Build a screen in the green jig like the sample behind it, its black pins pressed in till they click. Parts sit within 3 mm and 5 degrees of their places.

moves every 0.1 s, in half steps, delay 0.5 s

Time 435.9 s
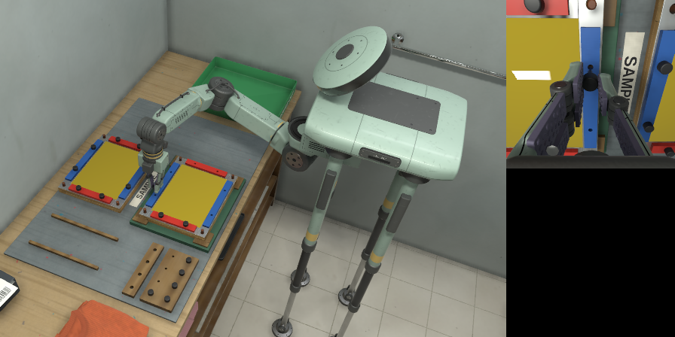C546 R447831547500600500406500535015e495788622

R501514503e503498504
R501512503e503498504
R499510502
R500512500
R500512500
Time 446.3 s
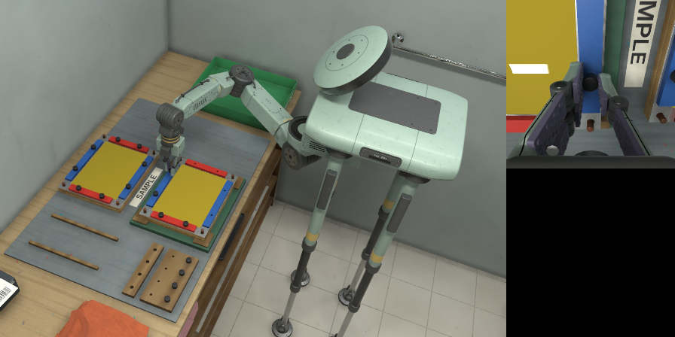C546 R458839575500600500406500535016e513791646

hold
R501496498
R502476488
R506460472
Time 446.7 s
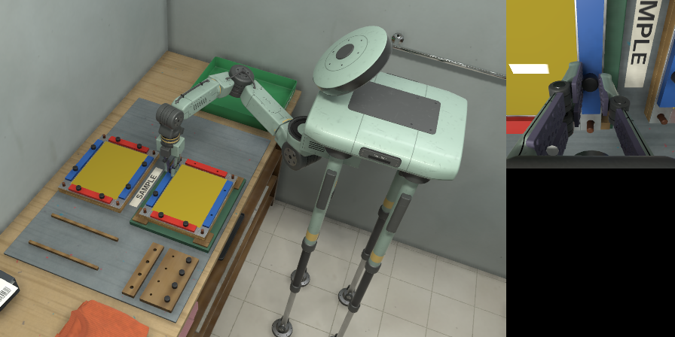C546 R458840575500600500406500535020e513791646

R517468434
R526488400500500500503e458478446
R530500384e452478436
R532500381e449480425
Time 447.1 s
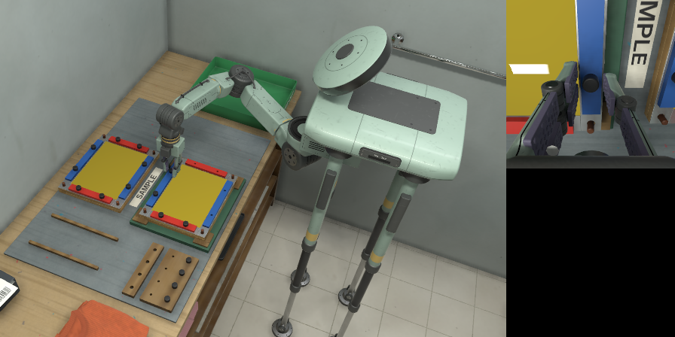C546 R458839575500600500406500535028e513791646

R533500379e450482419
R533502379e453486414
R531500378e456488408
R531500378e460490401
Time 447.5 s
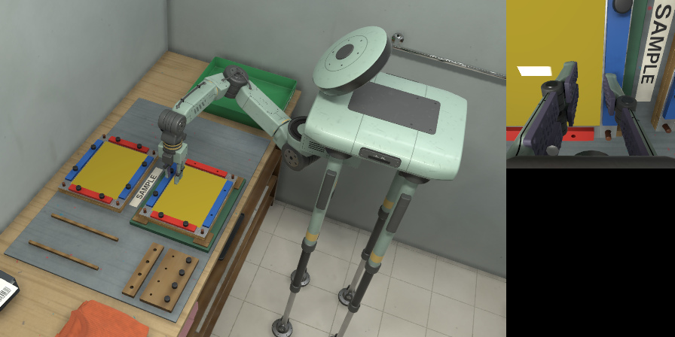C546 R462834559500600500406500535029e508787638

R533502379e466492398
R533508379e471496394
R531516383e477500395
R529522386e483506396
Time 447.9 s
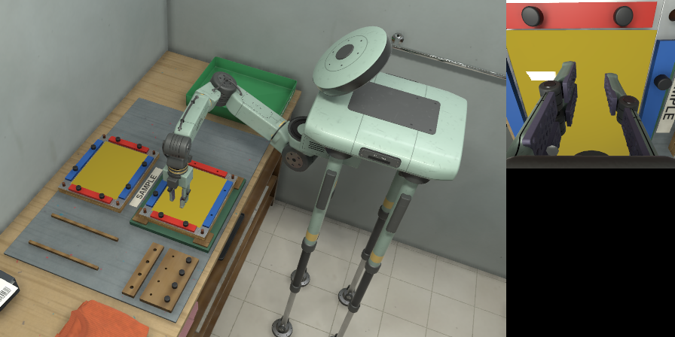C546 R469834533500600500406500535031e497783621

R526528400e488512408
R521532418e492516426
R512522452
hold
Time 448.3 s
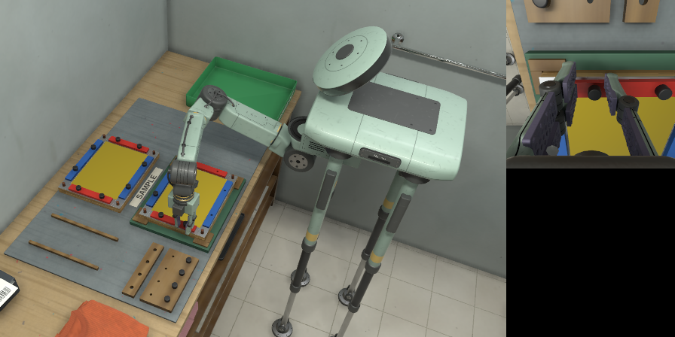C546 R475835507500600501406500535031e489781599

hold
hold
R500500500500498500500
R500500500
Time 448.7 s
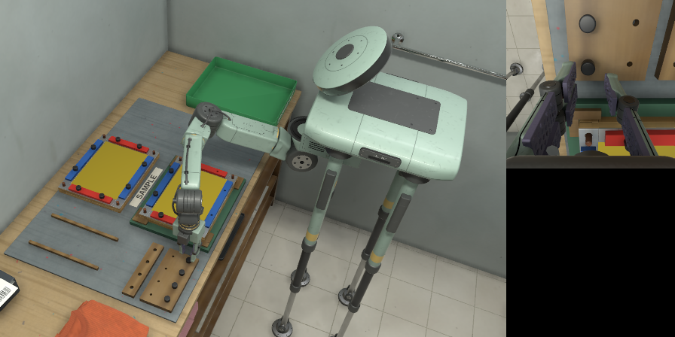C546 R481841487500600501406500535031e487783578

R500506500
R499520502
R499528502
R499528502
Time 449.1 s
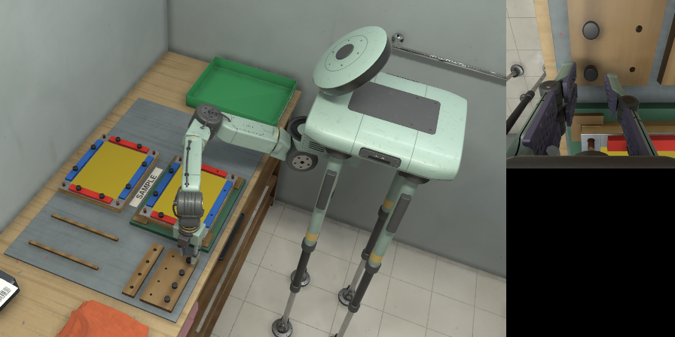C546 R481841487500600500406500535031e486783577

R500518500500500500469
R500508500
hold
hold
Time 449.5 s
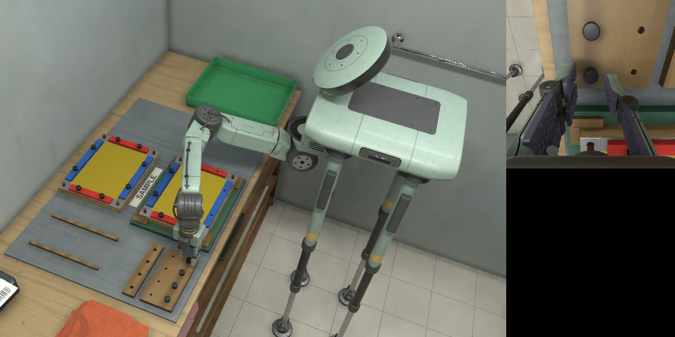C546 R481844487500600500406500535031e486784577

hold
hold
hold
hold
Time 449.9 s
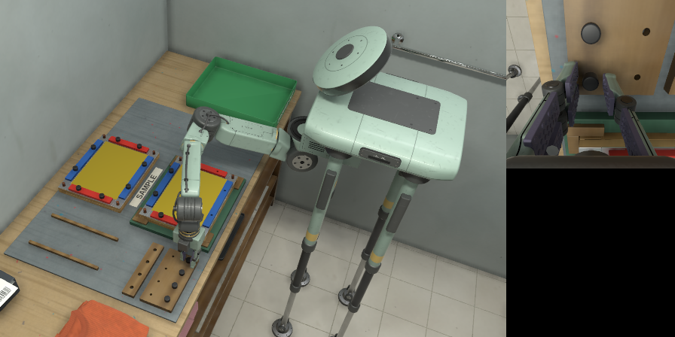C546 R481847487500600500406500535023e485787577

R500482500
R500452500e509474500
R499428520e513462518
R500418552e515460549
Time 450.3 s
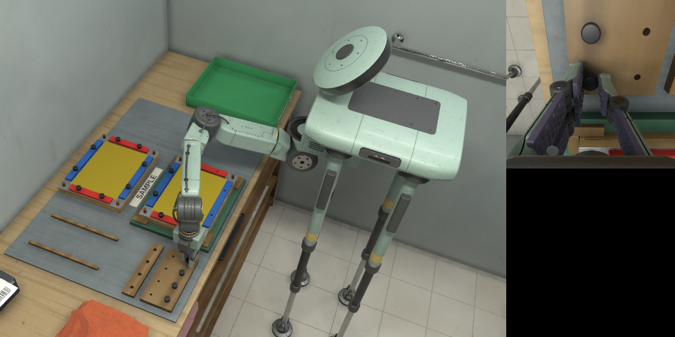C546 R481847487500600500406500535016e485787577

R497434587e514470580
R497466612e516484606
R497492625e520500620
R497502632e529508624
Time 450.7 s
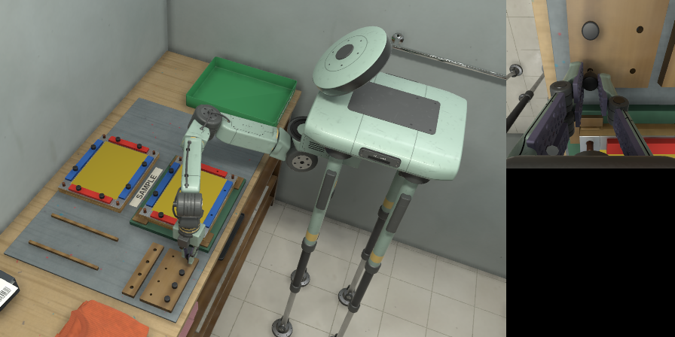C546 R481840487500600500406500535015e486784577

R496504631e536512619
R496504631e545514619
R497504632e552518614
R497504632e560524609
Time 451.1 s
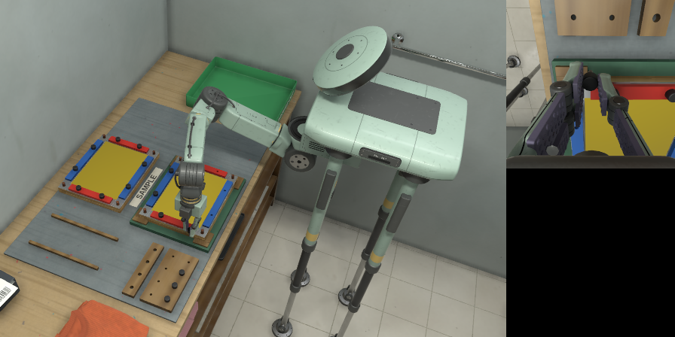C546 R480829507499600500406499535015e489778593

R496504631e568526602
R496504631e574528596
R497504630e576530586
R497504630e589514579
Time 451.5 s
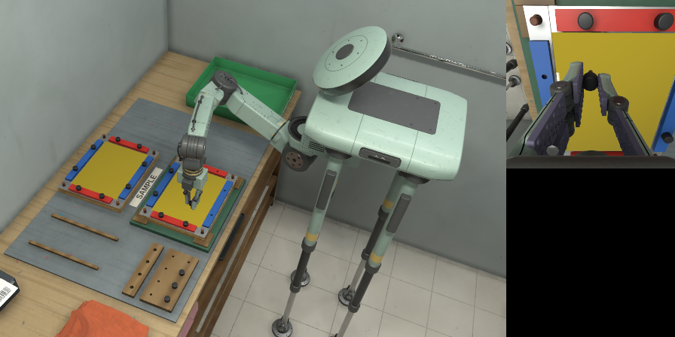C546 R479829535499600499406499535015e497780619

R498504619e593492563
R497502598e575498547
R499502565e544510528
R498502529e518506512
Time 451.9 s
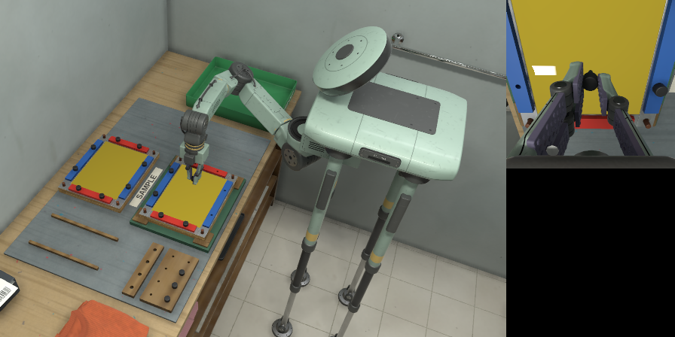C546 R479830562499600499406500535015e512786642

hold
hold
R500500500
hold
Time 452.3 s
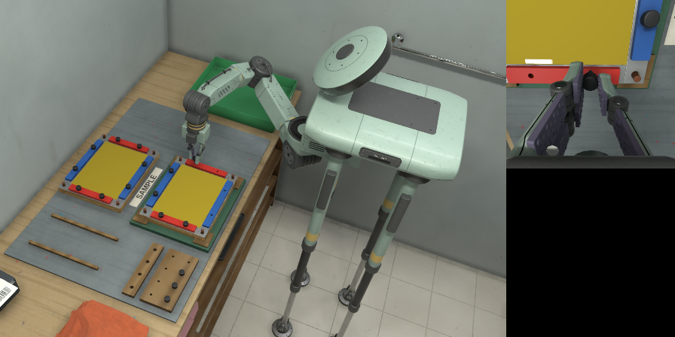C546 R478830586500600500406500535015e530787656

R500504500
R500512500
R500516500
R498516499
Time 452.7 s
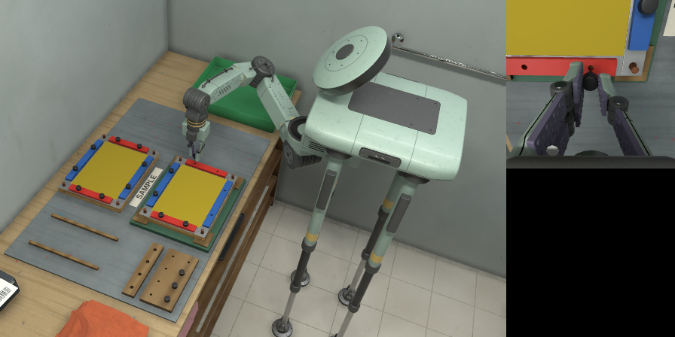C546 R478831588500600500406500535015e532788658

R500516500
R500518500
R499516502
R500514500
R500518500
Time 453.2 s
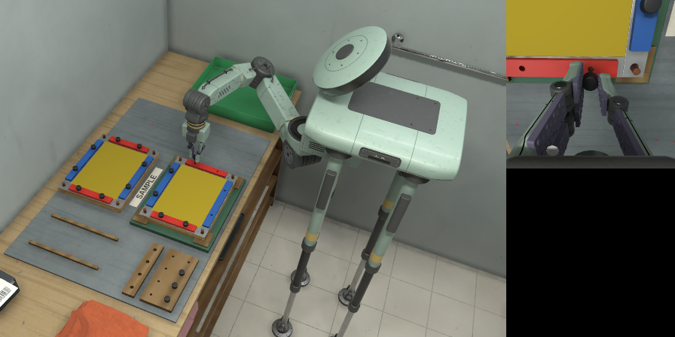C546 R478833588500600500406500535015e532789658

R500522500
R500518500
R500522500
R500524500
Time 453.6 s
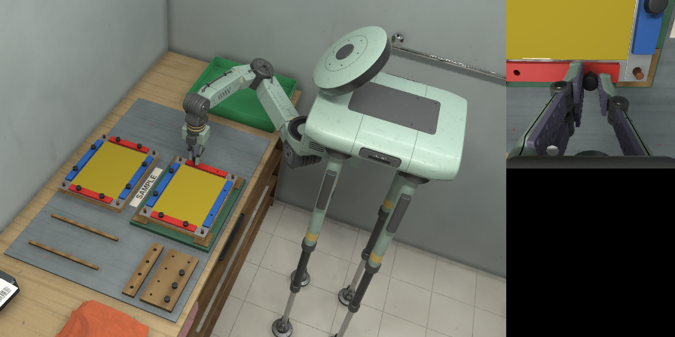C546 R478836588500600500406500535015e532791659

hold
R500514500
hold
hold
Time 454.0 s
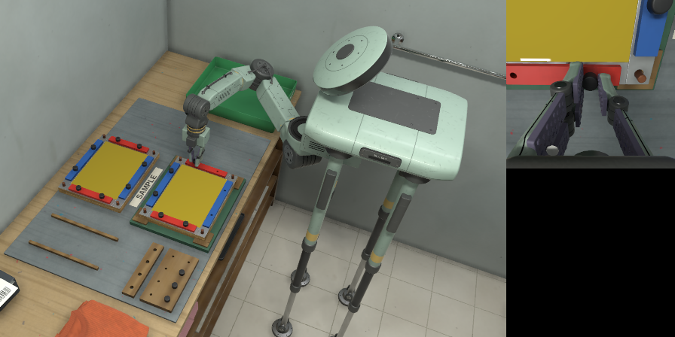C546 R478838588499600500406499535015e532792659

R500508500e501494498
R500504500501500498513
R500502500
hold
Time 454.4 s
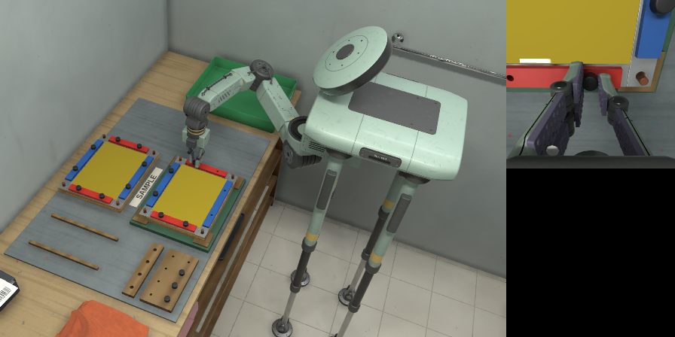C546 R478839588499600500406499535015e532793659

hold
hold
hold
R499496497
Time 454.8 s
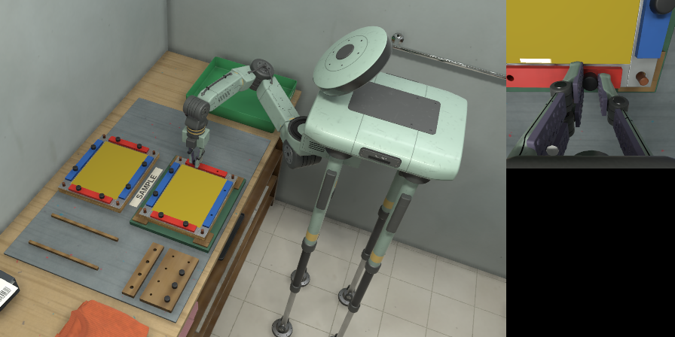C546 R478839588500600500406500535017e532792659

R498478490
R500462475
R499470438
R499490404e434472449
R499500384e423470436
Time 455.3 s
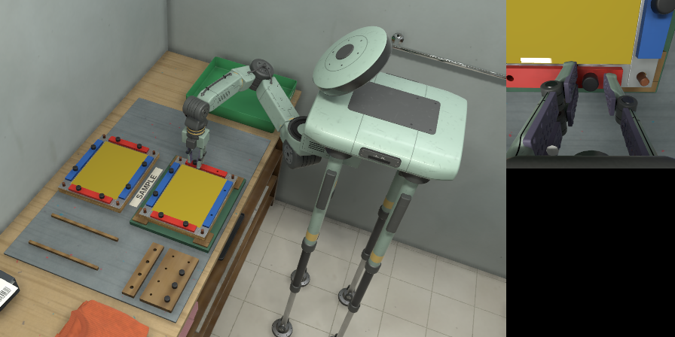C546 R478840588500600500406500535029e532792659

R498500381e421474426
R499500379e423476418
R498502381e430478415
R498500381497500501500e435482409
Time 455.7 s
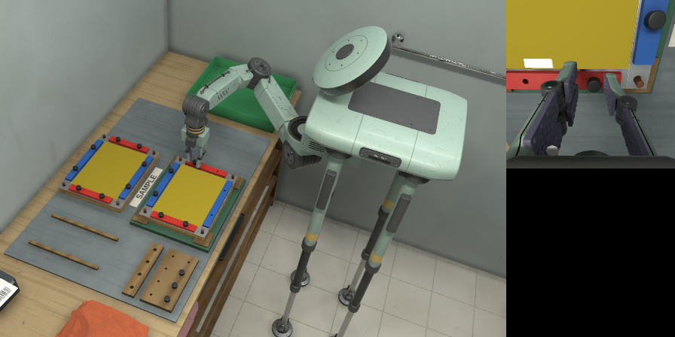C546 R478834581500600500406500535029e527788655

R498500381e442486405
R498500381e436514400
R498500381e438524395
R497502383e453514393
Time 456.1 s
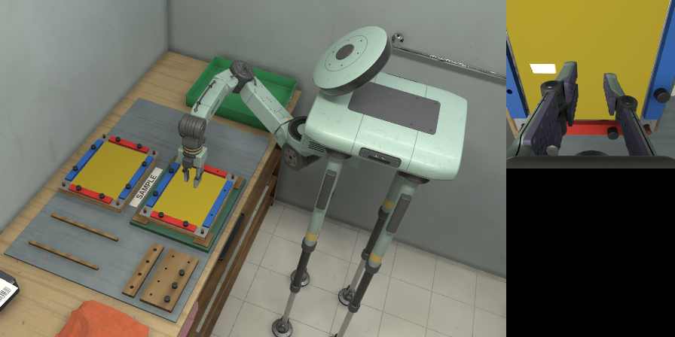C546 R478834556500600501406500535029e511782639

R498502381e465500386
R499504379e474498387
R497508383e482504389
R497516383e489510390
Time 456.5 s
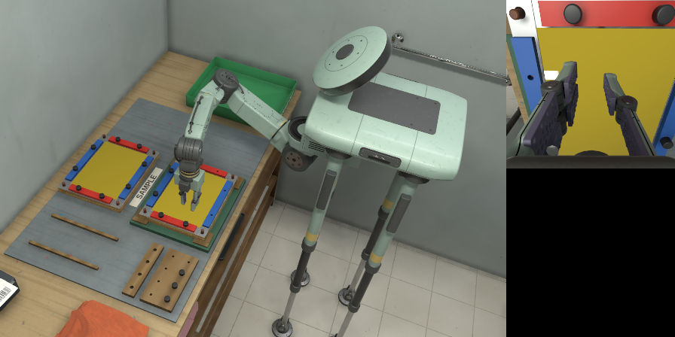C546 R477834530500600501406500535029e496780618

R496524384e495516391
R497530399e500518402
R497530421e503520427
R497520455
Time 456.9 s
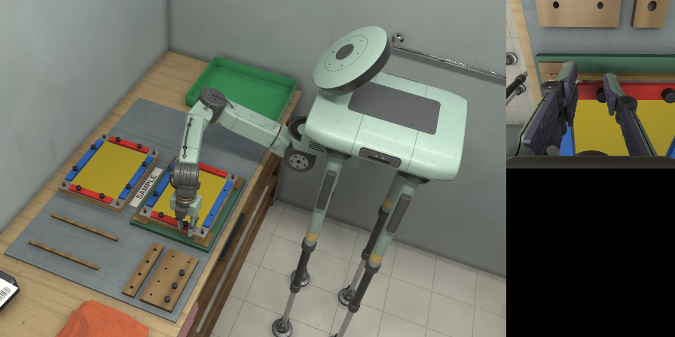C546 R477834505501600501406500535029e488782594

hold
R497500501
hold
R500502500
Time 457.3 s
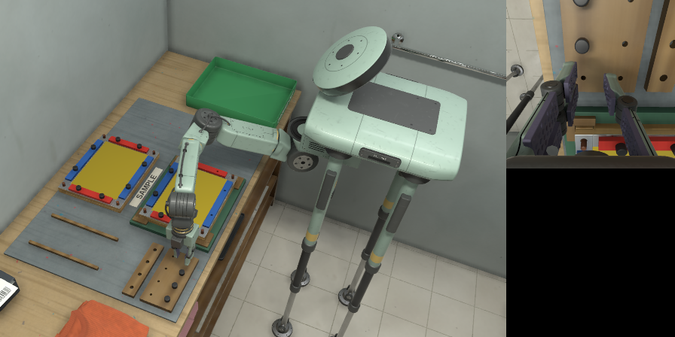C546 R476839481500600501406500535029e487785570

R501514503
R501526503
R500528500
R500524500500502500472
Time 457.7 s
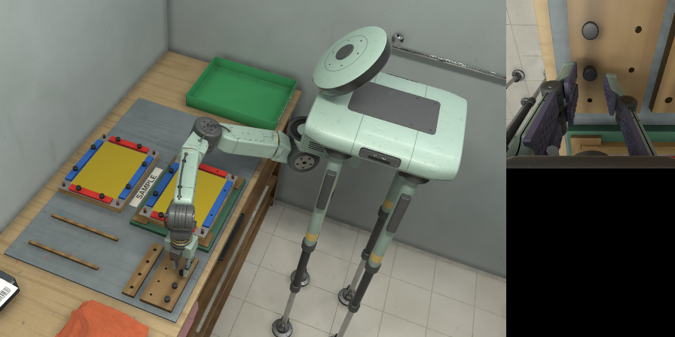C546 R476841475500600500406500535029e487787564

hold
hold
R500500500
hold
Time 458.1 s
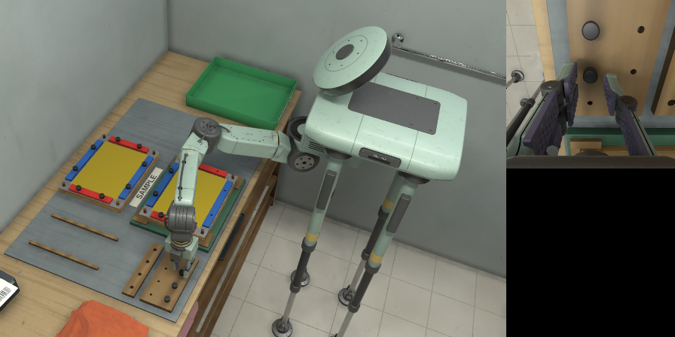C546 R476844475500600500406500535029e486788565

hold
hold
hold
R500496500
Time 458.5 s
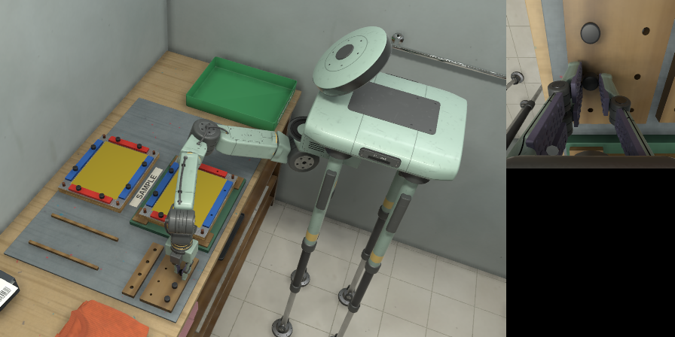C546 R476847475500600500406500535016e486790565

R500470500e504482500
R502442505e509468505
R507422529e509458525
R512422558e507460556
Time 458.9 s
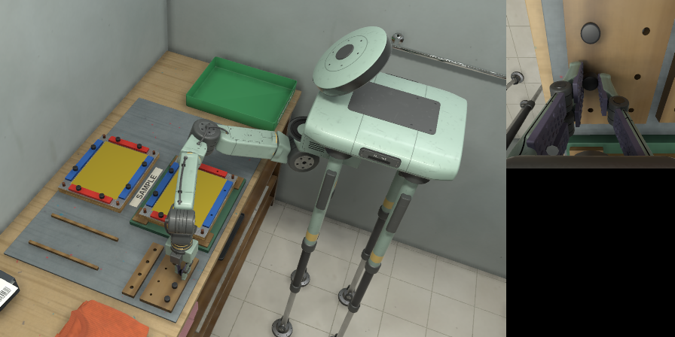C546 R476847475500600500406500535015e486790565

R516446588e504468586
R524476608e503482608
R526494621e507492619
R525500620e515498617
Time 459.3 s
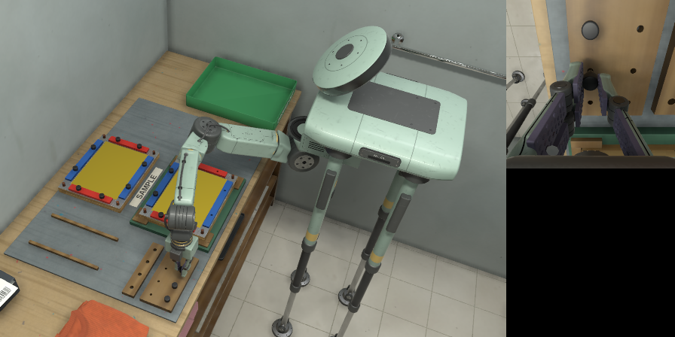C546 R476841476500600500406500535015e487786565

R526504621e522504620
R528504622e530506618
R526504621e538510616
R526504621e545516615
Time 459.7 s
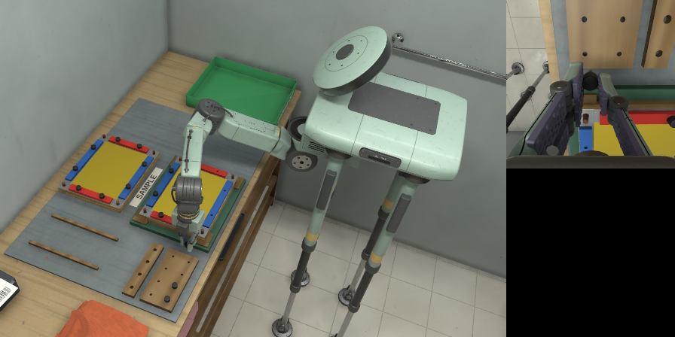C546 R480829493499600499406499535015e488779583

R526504621e553520612
R526504621e562524608
R526504621e571530606
R525502618e578534600
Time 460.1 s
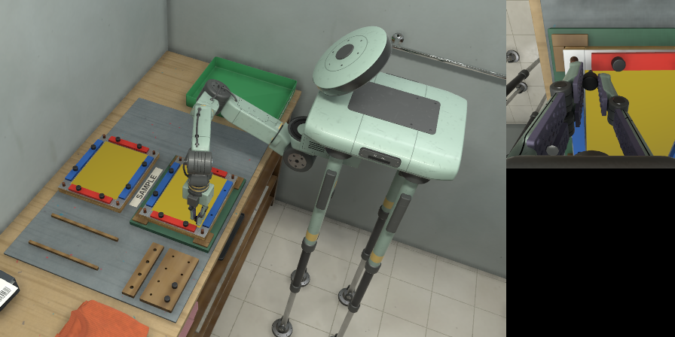C546 R486829518499600499406499535015e493779608

R525502618e602512598
R525504618e614506588
R522502598e603502566
R516502576e591490546
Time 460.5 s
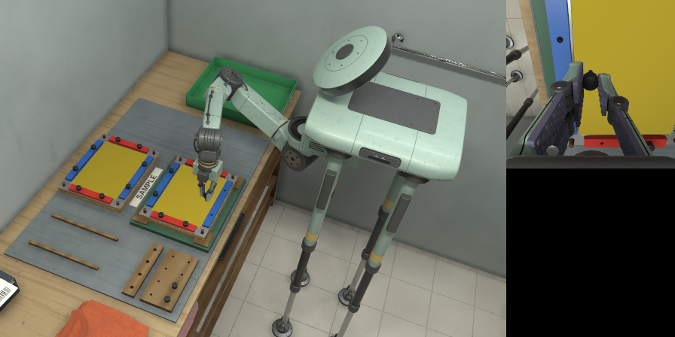C546 R491830544499600499406499535015e504784633

R509500543e558484524
R503500515e521490507
hold
hold
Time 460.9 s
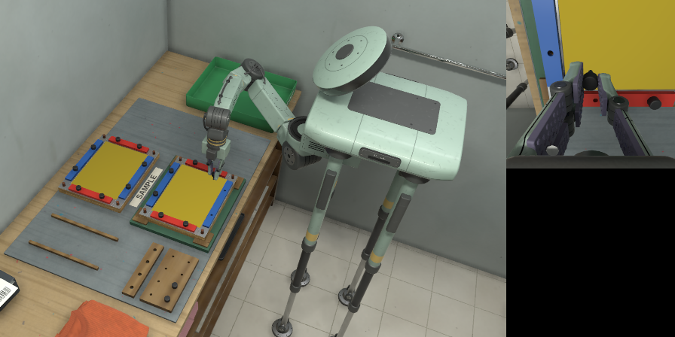C546 R497830569499600499406500535015e525788654

R500508500
R500518500
R500520500
R500516500
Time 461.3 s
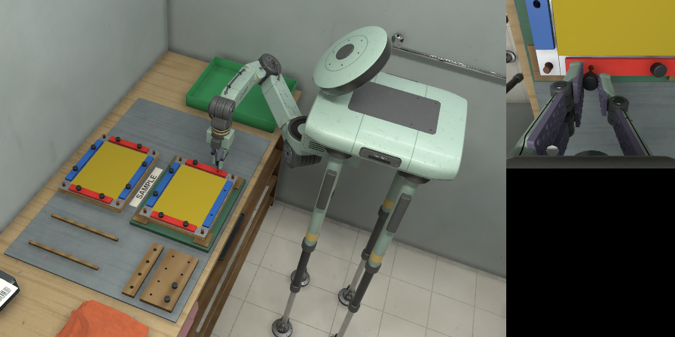C546 R499830580500600500406500535015e538786660

R500514500
R502516501
R502516501
R502516501
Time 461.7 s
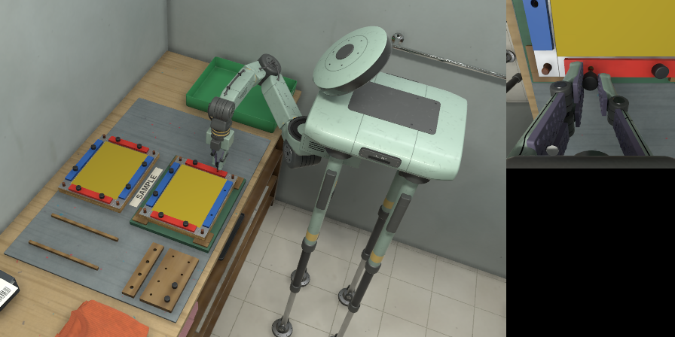C546 R499832580500600500406500535015e538787660

R502520501
R500518500
R500520500
R500524500
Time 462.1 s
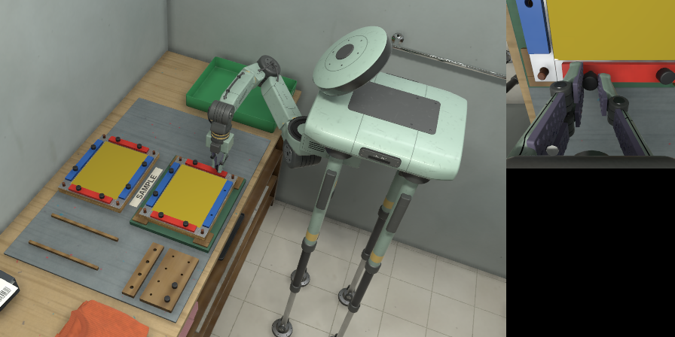C546 R499836580500600500406500535016e538789661

hold
R502514501
hold
hold
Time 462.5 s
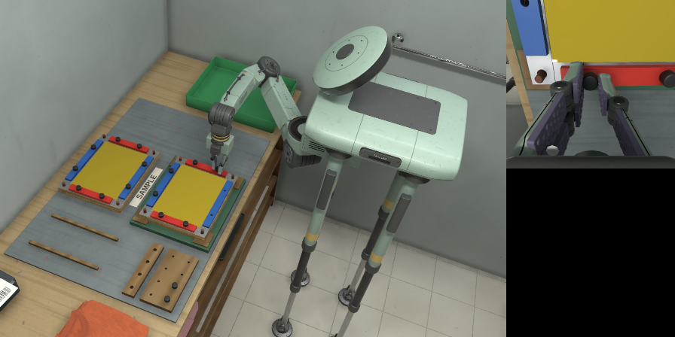C546 R499838580499600500407499535015e538790661

R501508498
R501504498501498498513
hold
hold
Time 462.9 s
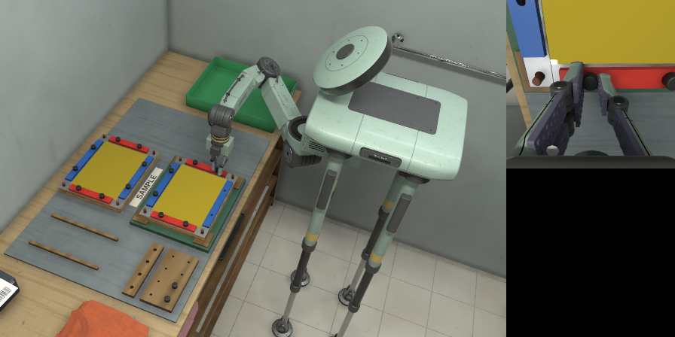C546 R499839580499600500407499536015e538791661

R500500500
R499496497500500500503
R498478487
R493462471e476466478
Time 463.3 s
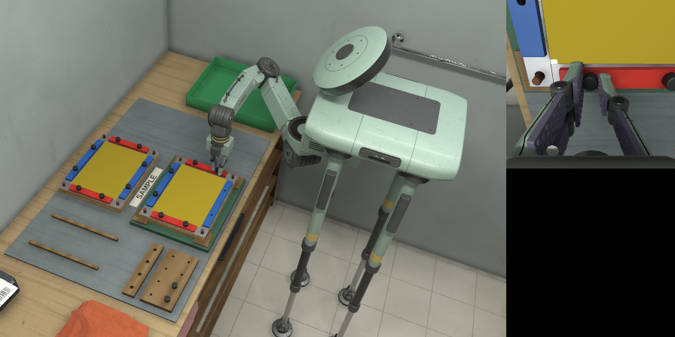C546 R499840580500600500406500535018e538791661

R483470434e442454456
R477490399e410454431
R471500380e397458413
R471500376e391484403
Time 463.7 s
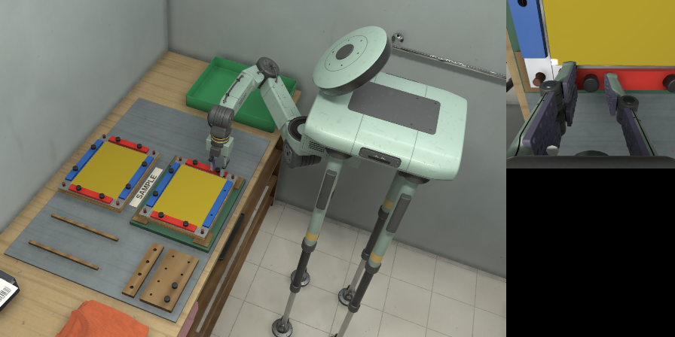C546 R499839579500600500406500535030e537791661

R472500378e394508398
R471502376e406504391
R471502376e426492388
R471500376e428516384
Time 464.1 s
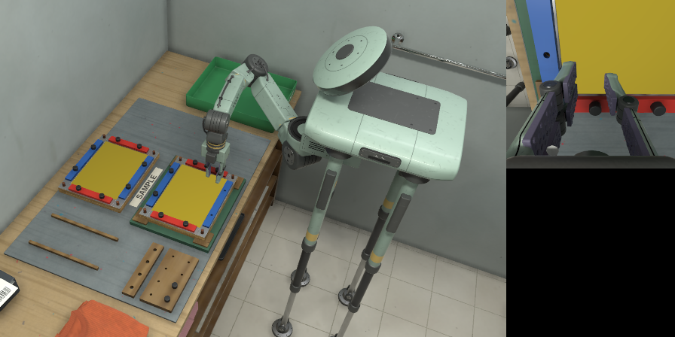C546 R495834563500600500406500535030e525782652

R469500375e434526381
R469502375e451514379
R470500378e468500381
R471500376e477502381
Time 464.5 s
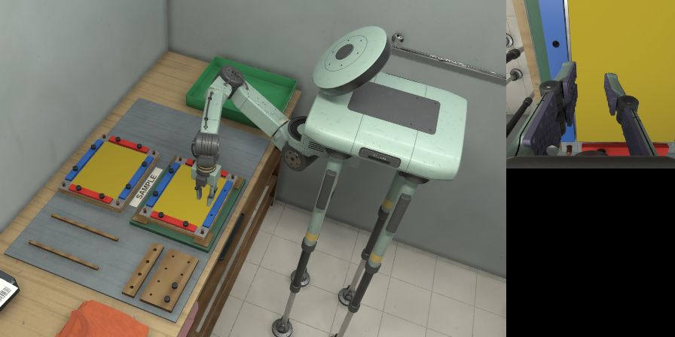C546 R489834537500600501406500535030e503780629

R470504378e486506382
R470510378e493512381
R469516379e501516378
R470524382497500501500e509522382
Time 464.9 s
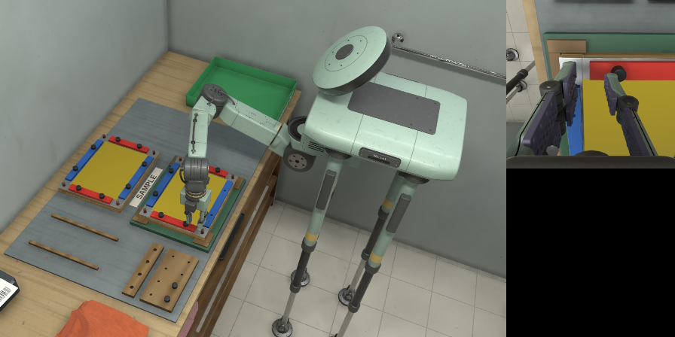C546 R483834510501600501406500535030e490782603

R475532398e512526400
R480532419e514524419
R487522452
R493510483
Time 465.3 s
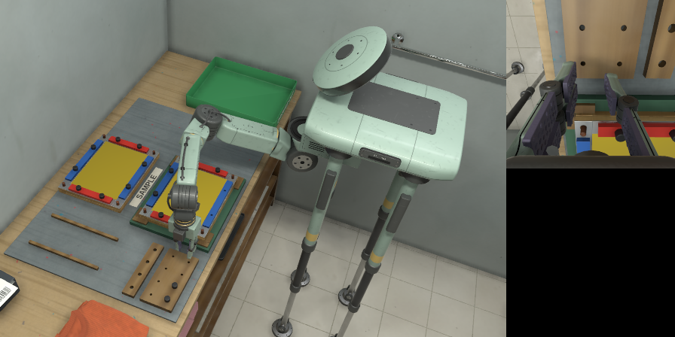C546 R477835484501600501406500535030e486783576

hold
hold
hold
hold
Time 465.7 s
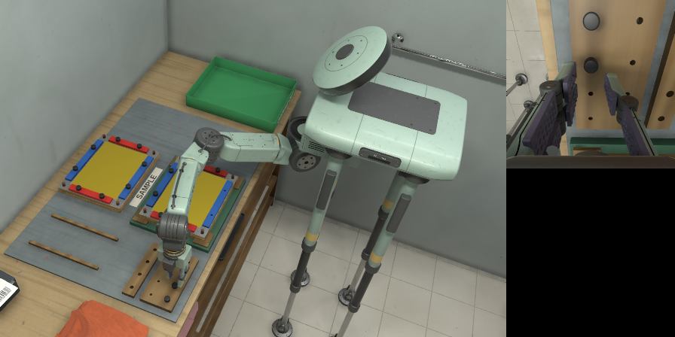C546 R472841464501600500406501535030e489788554

R501514503
R501526503
R499530502502500501500
R499524502502500501470
R500512500
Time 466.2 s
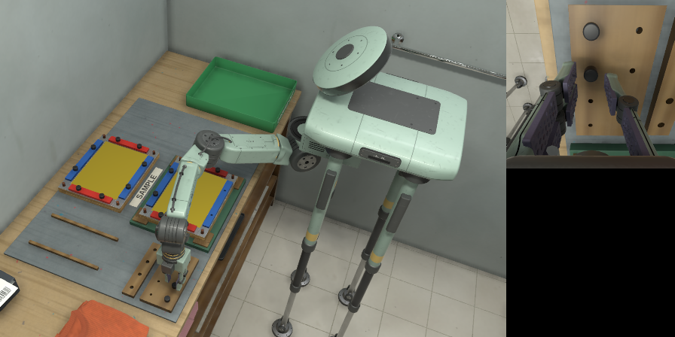C546 R472841463500600500406501535030e489789552

hold
R500500500
hold
hold
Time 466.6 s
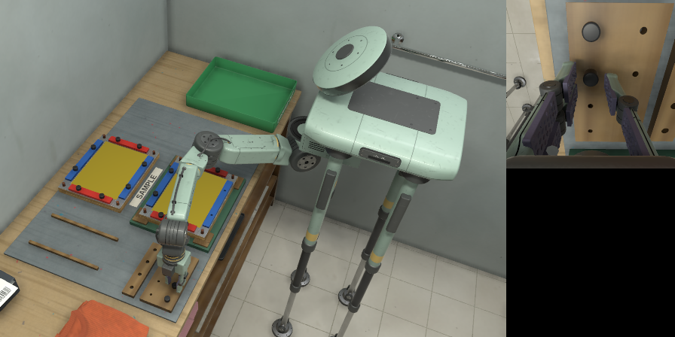C546 R472846464500600500406500535030e489791552

hold
hold
R500496500
R500468500
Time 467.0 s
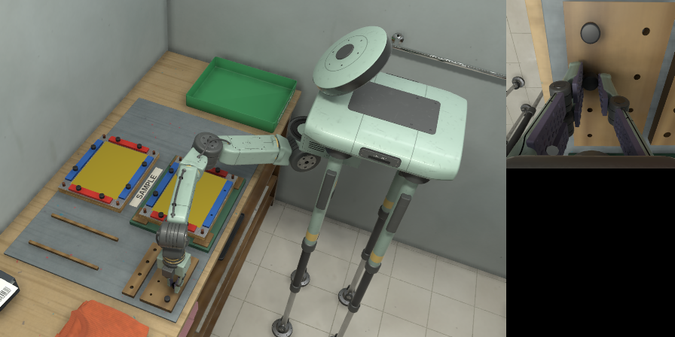C546 R472847464500600500406500535016e489792552

R503436506e509466505
R513418532e505452530
R522422564e497452564
R534448593e489464596
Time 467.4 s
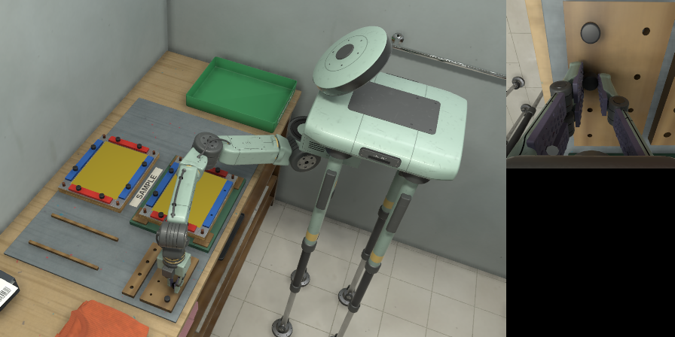C546 R472847464500600500406500535015e488792552

R542480613e488478616
R544498621e492488625
R545504624e501492625
R547504620e509496618
